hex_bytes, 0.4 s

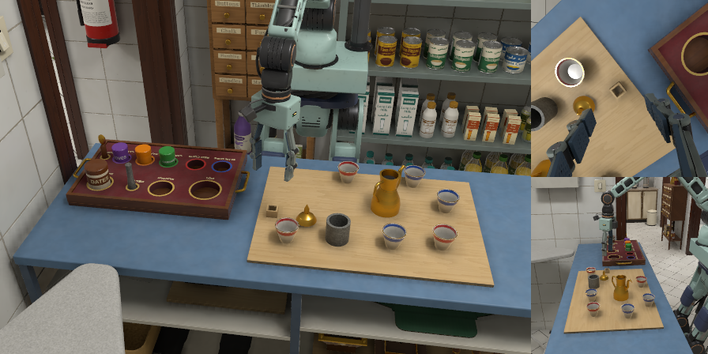R 16 755 1104, -3 100 -4, -85 -1 52, 74. Base. Camera 904, 0 58 82, 100 0 0

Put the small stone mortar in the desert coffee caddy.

83F3378B48147B36BF75D800800800
